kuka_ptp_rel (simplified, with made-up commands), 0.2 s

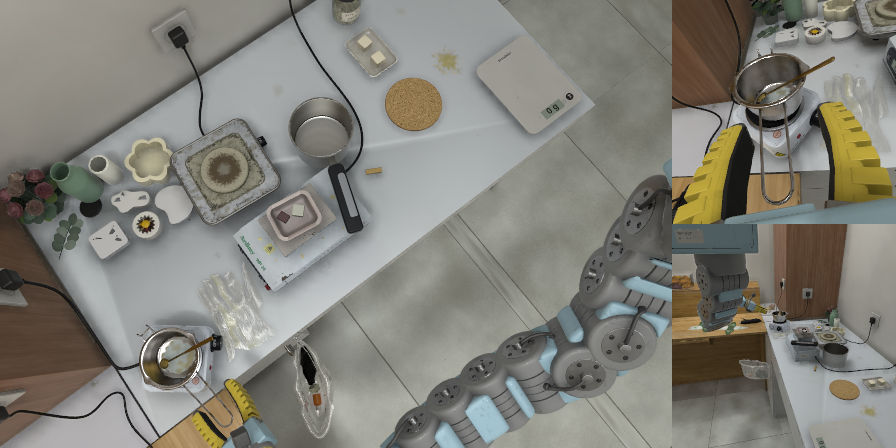R joints -34 19 20 10 -41 -30 -102, 789 -206 174, 13 -87 -47, -99 -15 1, 59. Torso joints 197. Base. Camera 550 -170 1128, -14 -17 -98, -80 60 1

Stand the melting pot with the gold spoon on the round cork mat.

PTP_REL {A1 0.42, A2 1.86, A3 -0.96, A4 -2.53, A5 -4.07, A6 1.57, A7 3.81}
GRIP(58.4)
